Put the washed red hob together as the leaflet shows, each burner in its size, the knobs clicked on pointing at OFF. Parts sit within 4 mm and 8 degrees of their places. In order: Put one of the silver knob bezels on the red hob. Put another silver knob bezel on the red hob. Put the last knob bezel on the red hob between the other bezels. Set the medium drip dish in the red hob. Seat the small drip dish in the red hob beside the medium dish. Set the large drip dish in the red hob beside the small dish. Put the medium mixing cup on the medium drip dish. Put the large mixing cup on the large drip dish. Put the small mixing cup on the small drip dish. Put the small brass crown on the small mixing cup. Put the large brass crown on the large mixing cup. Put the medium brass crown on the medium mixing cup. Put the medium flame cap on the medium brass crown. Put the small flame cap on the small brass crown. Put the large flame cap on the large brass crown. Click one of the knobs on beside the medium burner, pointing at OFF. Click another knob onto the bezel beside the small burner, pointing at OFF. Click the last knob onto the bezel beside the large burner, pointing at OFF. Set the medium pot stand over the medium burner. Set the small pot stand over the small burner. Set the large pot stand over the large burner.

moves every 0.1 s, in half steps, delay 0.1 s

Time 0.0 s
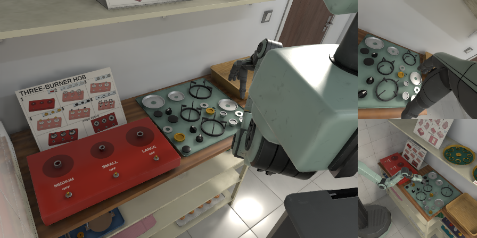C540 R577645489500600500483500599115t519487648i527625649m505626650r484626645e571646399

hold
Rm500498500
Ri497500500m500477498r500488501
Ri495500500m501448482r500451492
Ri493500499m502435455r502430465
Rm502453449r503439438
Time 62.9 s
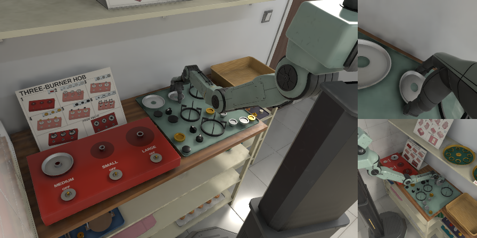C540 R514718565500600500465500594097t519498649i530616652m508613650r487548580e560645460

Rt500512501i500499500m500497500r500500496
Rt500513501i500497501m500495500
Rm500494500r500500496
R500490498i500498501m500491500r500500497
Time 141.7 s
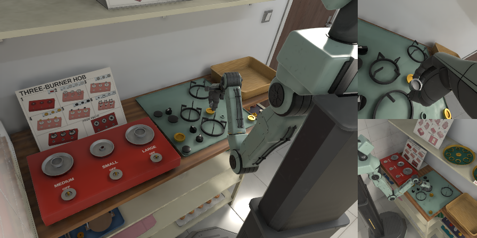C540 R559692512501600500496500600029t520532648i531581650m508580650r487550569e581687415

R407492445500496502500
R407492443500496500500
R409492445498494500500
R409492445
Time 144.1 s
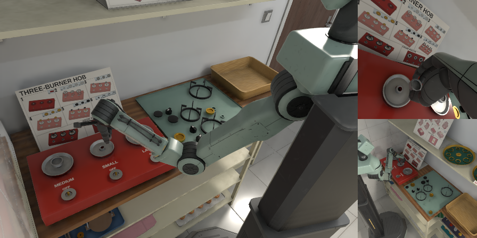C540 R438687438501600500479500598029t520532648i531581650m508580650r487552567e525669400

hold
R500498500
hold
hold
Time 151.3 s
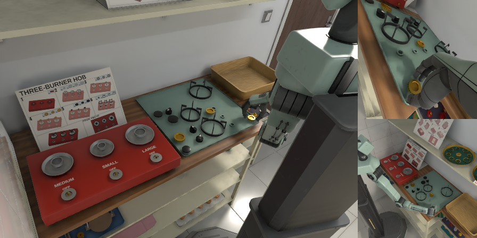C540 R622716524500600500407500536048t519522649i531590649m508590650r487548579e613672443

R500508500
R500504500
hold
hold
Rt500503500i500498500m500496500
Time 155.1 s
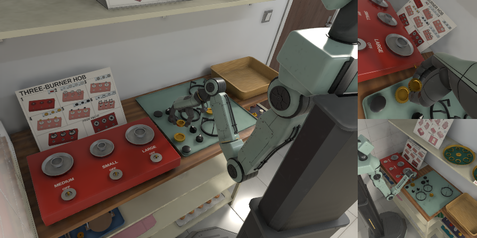C540 R516693474501600500407501537034t520529649i531583650m508582650r487552568e578688408

R401490455
R401492455
R399492455
R402490457
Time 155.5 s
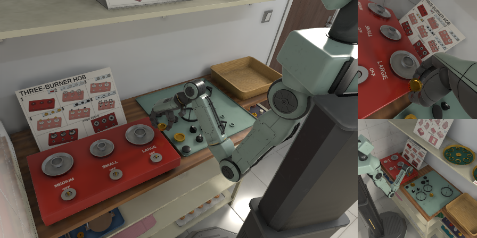C540 R494691464501600500407501537034t520529649i531583650m508582650r487552568e571687409

R402490457
R401492455
R399492455
R399490455
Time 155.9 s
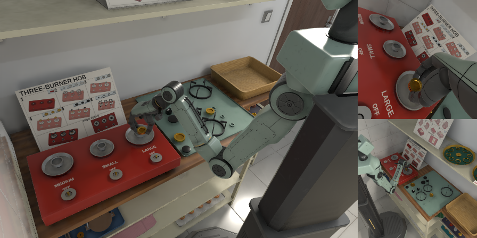C540 R472689454501600500407501537034t520529649i531583650m508582650r487552568e560684410

R401490455
R401490455
R406492457
R412492463
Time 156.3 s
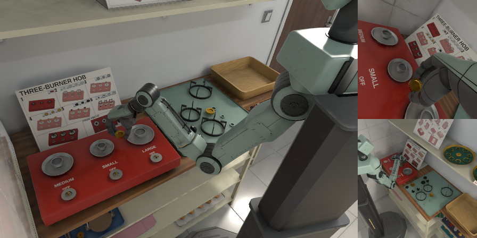C540 R450687443501600500407501537034t520529649i531583650m508582650r487552568e546680410

R426492468
R443494475
R463496486
hold
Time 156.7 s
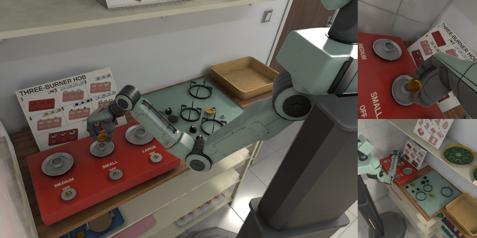C540 R435686436501600500407501536034t520529649i531583650m508582650r487552568e535674408

hold
R502500502
hold
R500514500
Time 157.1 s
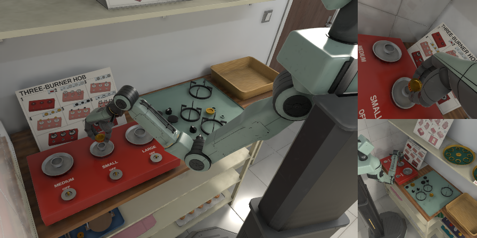C540 R434686436500600500407500536034t520529649i531583650m508582650r487552568e534674408

R500538502
R500544502
R500530502
R502516500
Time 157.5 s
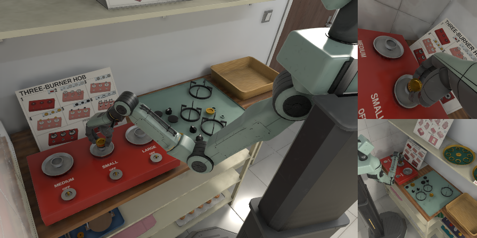C540 R434693436500600500407500536034t520529649i531583650m508582650r487552568e536675408

R502510500
R500506500
hold
hold
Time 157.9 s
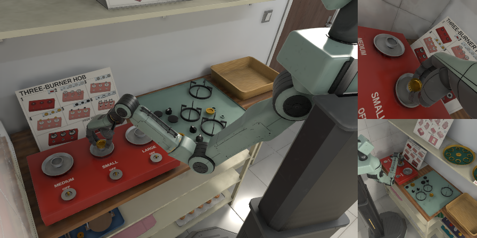C540 R434695436500600500407500536034t520529649i531583650m508582650r487552568e538676407

R500500500t499509498i500496499m500495499
R500498500t500503500i500499500m500498500
Rt500499500i500501500m500501500
hold
Ri500501500
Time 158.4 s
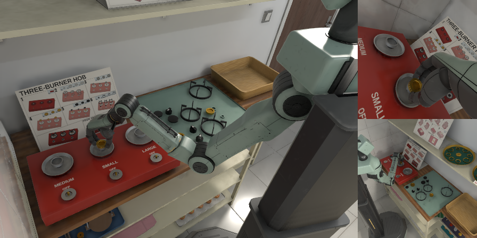C540 R434695436500600500407500536038t519527649i531584650m508583650r487552568e538676407

Rt500499500i500501500m500501500
Rt500497500i500503500m500503500
R500496500t500493500i500507500m500509500r500498503
R502482500t500492500i500509500m500510500r500497507
R506466502t500490500i500511500m500511500r500497508
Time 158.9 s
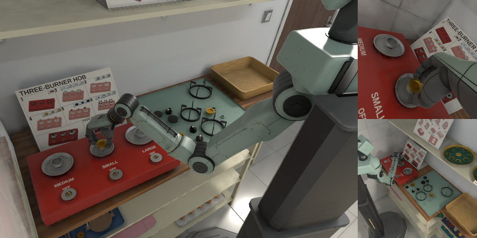C540 R434694436500600500407500536047t519522649i531589650m508589650r487551569e537676407

R525458511500504500500t500490500i500511500m500510500r500498508
R549462523500508500500i500507500
R570480532500512500500i500503500r500500503
R584496539500514498500r500500502
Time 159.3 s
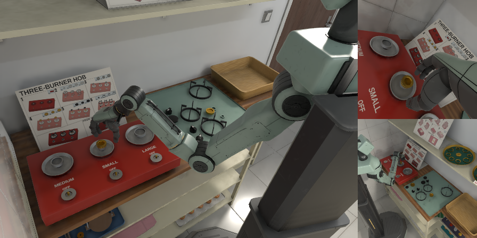C540 R442686440499600501409499540069t519512649i531601650m508600650r487548578e538676408

R590506543498514498500
R590508543498514498500
R590508541500514498500
R592506541500516498500
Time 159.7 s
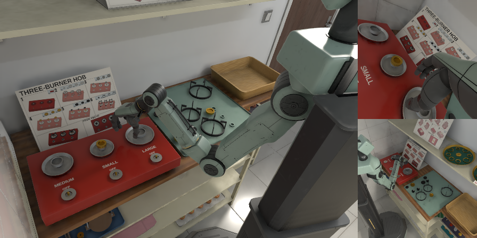C540 R461687449499600500414500550071t519511649i531601650m508601650r487548580e550681409

R590506543500516498500
R590508543500514498500
R590512541500514498500
R588516541502516498500
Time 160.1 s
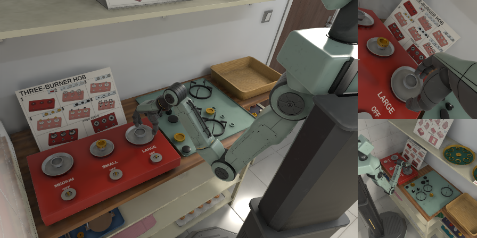C540 R482688459499600499420500560071t519511649i531601650m508601650r487548580e562685408

R586526541502516498500
R584536539500514498500
R582542538500512498500
R578546538500512500500
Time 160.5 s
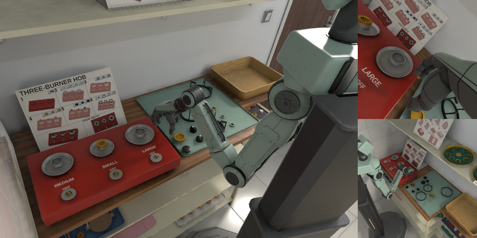C540 R501694468500600500427500568071t519511649i531601650m508601650r487548580e574688403

R570548532502512500500
R562546527502512498500
R547538521502508498500
R533528518500506498500
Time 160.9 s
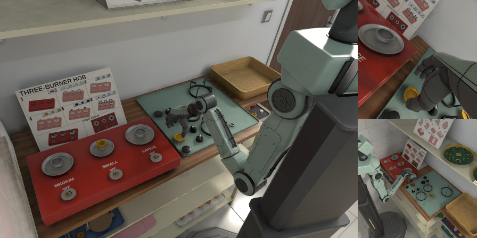C540 R516705474500600500433500574071t519511649i531601650m508601650r487548580e584689396

R519514509
hold
R500500500502500500500
hold
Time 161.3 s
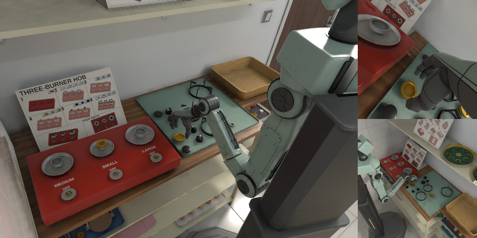C540 R519707476500600500435500576071t519511649i531601650m508601650r487548580e585689394

hold
R500518500
R500538500
R500538498
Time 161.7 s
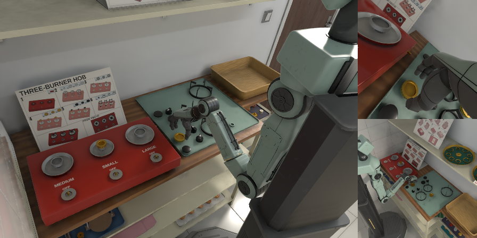C540 R519710476500600500435500576071t519511649i531601650m508601650r487548580e586689393

R500530498
R500520500
R500516500
R500512500
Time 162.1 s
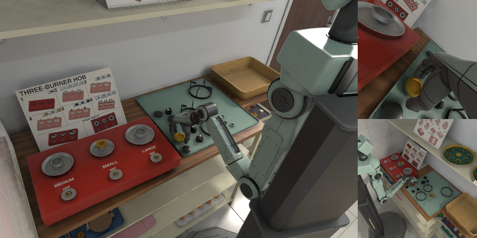C540 R519716476500600500435500576071t519511649i531601650m508601650r487548580e588689390

R500508500
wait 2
Rt500501500i500498500m500498500
Rt500504500i500495500m500495500
hold
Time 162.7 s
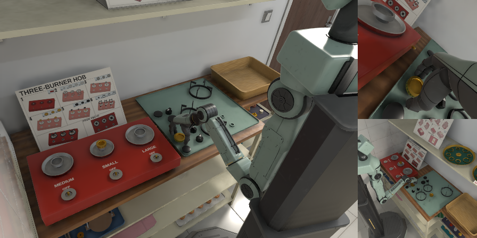C540 R519718476500600500435500576070t519511649i531601650m508601650r487548580e588689390

Rt500504500i500495500m500494500
Rt500504500i500495500m500494500
Rt500504500i500495500m500494500
Rt500504500i500495500m500494500
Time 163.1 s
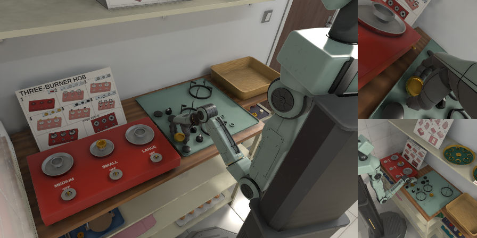C540 R519718476500600500435500576059t519516649i531594650m508594650r487548580e588689389

Rt500504500i500495500m500494500
Rt500499500i500495500m500499500
Rt500504499i500499500m500498499
Rt501510498i499498499m500496498r500501497
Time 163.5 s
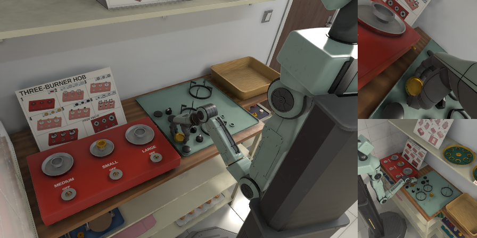C540 R519718476500600500435500576054t519516649i531589650m508590651r487548580e588689390

Rt501515498i499496499m500494498r500500496
R500498500i499495499
R496482498t500513498i500493499m500492498r500500497
R488462497r500500497
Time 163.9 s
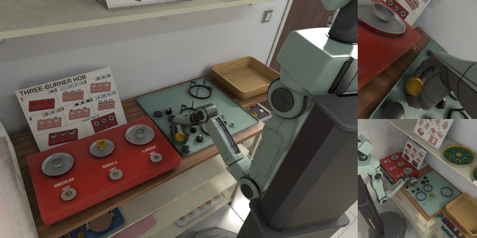C540 R519717476500600500435500576051t520519648i531590650m508589650r487548576e588689389

R471446492r500500497
R455438486r500501497
R443432481i499494499r500501497
R433432478
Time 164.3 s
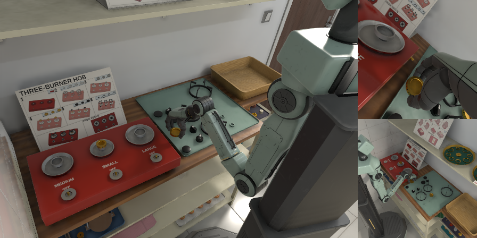C540 R512705474500600500435500576051t519519648i531589650m508589650r487549572e584689395

R422442474r500501497
R414452473
R412460471
R412464471r500501498
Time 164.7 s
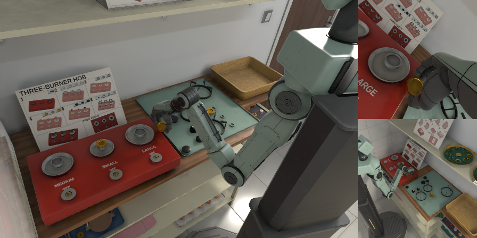C540 R494693468500600500435500576051t519519648i531589650m508589650r487550569e572688404

R416470473
R425474476
R441480481
R459486484
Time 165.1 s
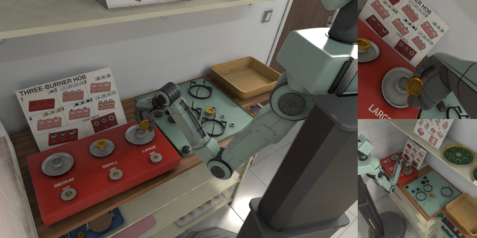C540 R476687462501600500435500576051t519519648i531589650m508589650r487551567e558684409

R479492491
R494496498
hold
hold
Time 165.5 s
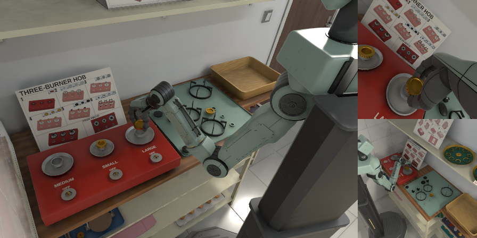C540 R472686460500600500435500576051t519519648i531589650m508589650r487551567e554683409

R500526502
R498550502
R498542500
R500522500
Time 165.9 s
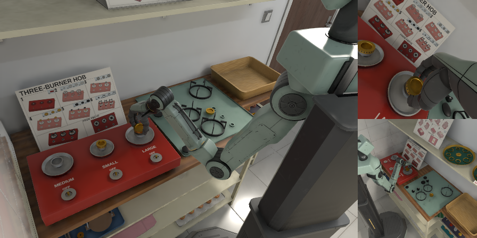C540 R472693461501600500435500576051t519519648i531589650m508589650r487551567e557684408

R500512500
R500508500
hold
R502500500
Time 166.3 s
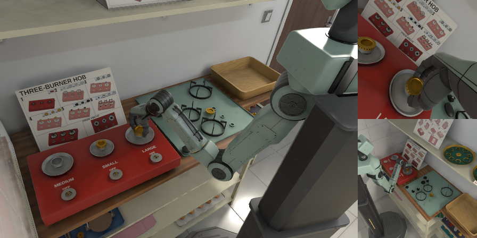C540 R471695461500600500435500576051t519519648i531589650m508589650r487551567e558684407

Rt501514499
hold
R500500500t501510499i499495499m500495499
Rt500503500i500498500m500498500
R500498500t500500499i500501500m500501500
Rt500499500
Ri500501500m500501500
Rt500499500i500501500m500501500
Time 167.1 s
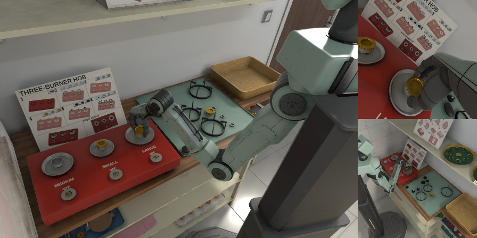C540 R472695461500600500435500576054t519517648i531590650m508590650r487551567e558685407

Rt500498500i500503500m500503500
Rt500494500i500508500m500508500r500499504
R500498500t500495500r500497507
R504482502t500498500r500497508
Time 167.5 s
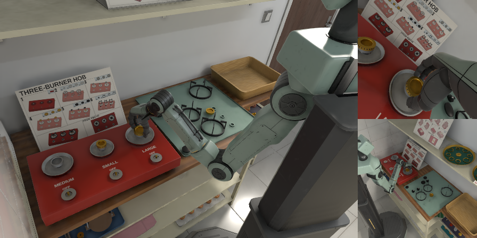C540 R472695461500600500435500576063t519513649i531596650m508596650r487550569e558685407

R513468509r500499507
R533474526500504500500m500501500r500500505
R557488545500506500500r500500504
R571500558500506500500
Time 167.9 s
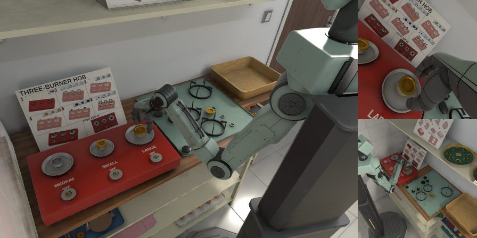C540 R477690465500600500436500577067t519513648i531598650m508599650r487548578e558684409

R579508562500506498500
R582512564500508498500
R582512564500508500500
R582514564500508500500
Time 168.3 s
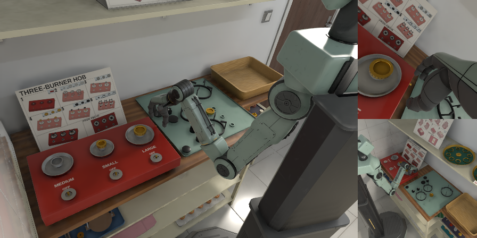C540 R494692479500600500440500580067t519513648i531598650m508599650r487548580e566686411

R582512564502508500500
R582512564502506498500
R582512564500506498500
R582512564500508500500
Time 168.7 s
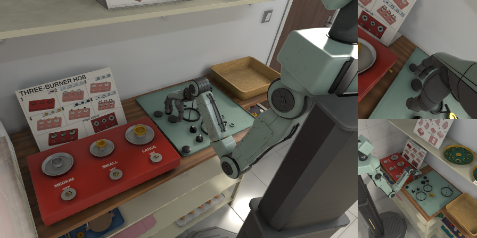C540 R513694493500600500444500583067t519513648i531598650m508599650r487548580e572687412

R582512564502508500500
R582512564502508498500
R580512564500508498500
R580512564500508500500
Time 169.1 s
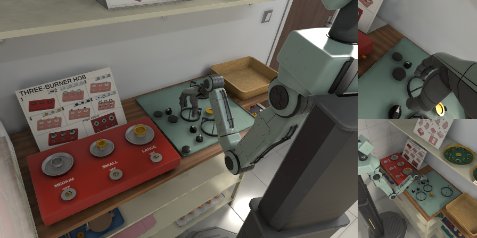C540 R531697508500600500449500586067t519513648i531598650m508599650r487548580e576686416

R582512564502508500500
R582510564502508498500
R579510562502508498500
R573512560502506500500
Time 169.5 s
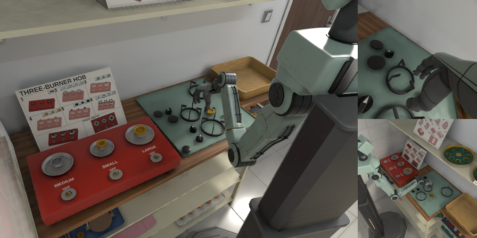C540 R549700522500600500454500589067t519513648i531598650m508599650r487548580e580685423

R565518551500506500500
R548522537
R531524524502504498500
R515516511
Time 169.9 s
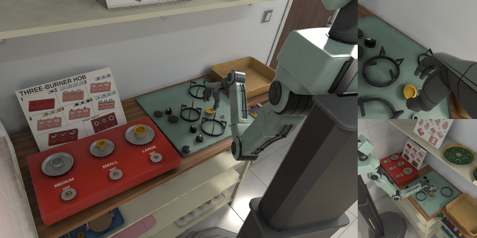C540 R562704532499600499457501590067t519513648i531598650m508599650r487548580e584683429

R504506502
hold
hold
R500526500t500502500i499498500m500498500
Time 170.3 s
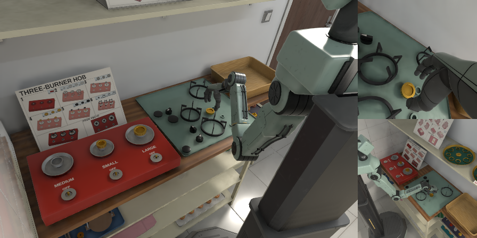C540 R564706533500600500458500591067t519513648i531598650m508599650r487548580e584683429

R500550500t501506500i499497500
R500546500t501517499i499492500m500492499r500501497
R500532500t500503500i500499500m500498499r500501500
R500522498t500497500i500502500m500501500r500500501
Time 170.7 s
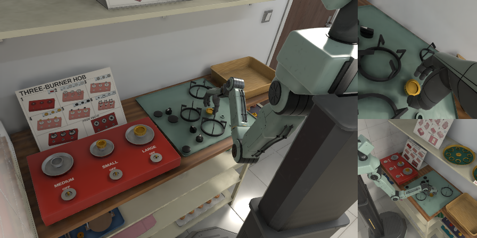C540 R564714533500600500458500591052t520523648i530593650m508594650r487549578e585684427

R500516498
R500510500
R500508500t500498500
hold
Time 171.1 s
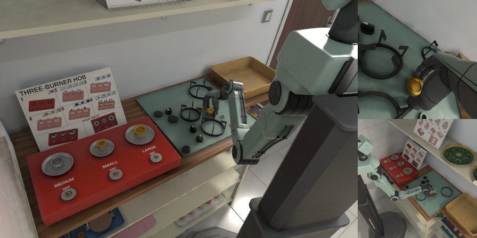C540 R564718533500600500458500591061t520516648i530597650m508597650r487548580e585684425

hold
Rt500502500i500498500m500498500
Rt500505500i500495500m500495500
Rt500505500
Rt500504500i500495500m500495500
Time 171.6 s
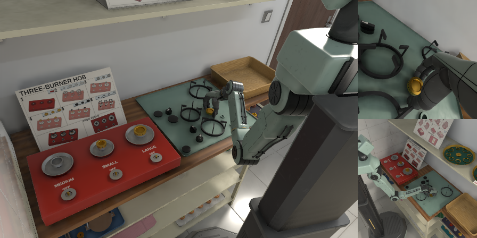C540 R564718533500600500458500591056t520519648i530594650m508594650r487548580e585684425

Rt500504500i500495500m500495500
Ri500495500m500495500
Rt500503500i500495500m500495500
Rt500503500i500495500m500495500
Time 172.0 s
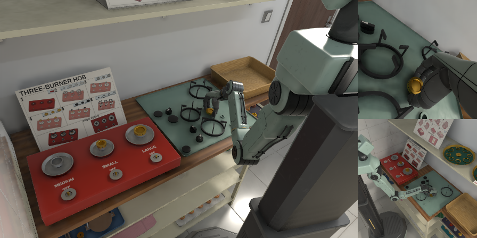C540 R564718533500600500458500591046t520523648i530588650m508588650r487548580e585684425

Rt499500500i501500500m500499500
Rt500505499i500499499m500499499r500500499
Rt501510498i500497499m500497498r500500496
Rt501513498i499495499m500495498
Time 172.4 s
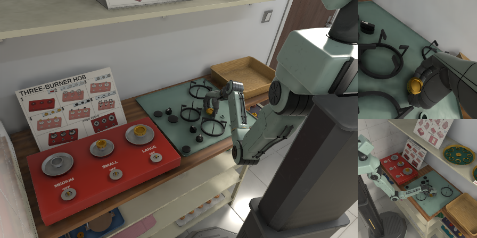C540 R564718533500600500458500591045t520523648i531587650m508587650r487548579e585684425

R500496500i499494499r500500496
R500480500m500494499r500500497
R498458500i499493499r500500497
R488438493r500500497
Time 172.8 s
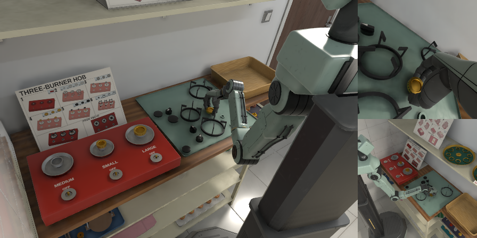C540 R564715533500600500458500591043t520525648i531587650m508586649r487548574e585684425

R473428481500498500500r500501497
R450434465
R431446452498496500500t501512498r500501497
R421466442498496500500
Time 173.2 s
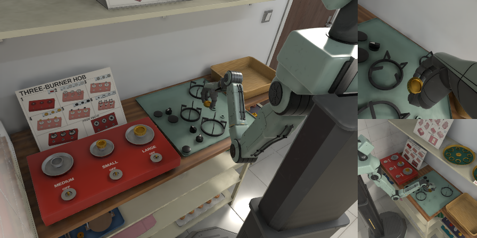C540 R555700527500600501457500590043t520524648i530586650m508586650r487549571e583683427

R417480438498496500500r500501497
R414486437500494500500
R415488439
R415486439498496502500r500502499
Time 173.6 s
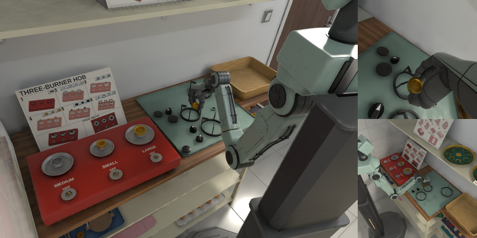C540 R537696514501600501454500589043t520524648i530586650m508586650r487550568e578685421

R415486439498494502500
R415488439
R415488439498496500500
R417486438498494500500
